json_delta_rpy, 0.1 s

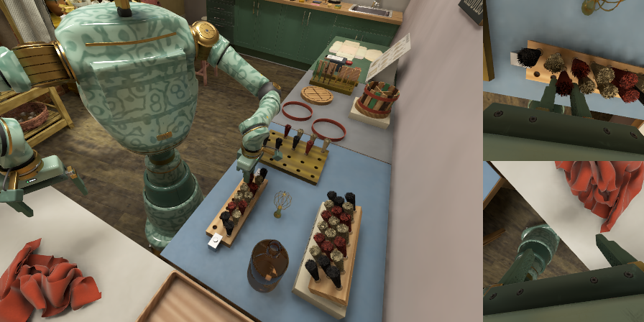R 312 -341 207, 1 0 -100, 0 -100 0, 110. L 454 183 111, 1 1 -100, 44 -90 0, 24. Base. Camera 827 -158 710, -54 44 -72, 57 82 6

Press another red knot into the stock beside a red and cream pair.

{"left": {"position": {"x": -0.1, "y": -0.5, "z": -7.9}, "grip": 0.00}}
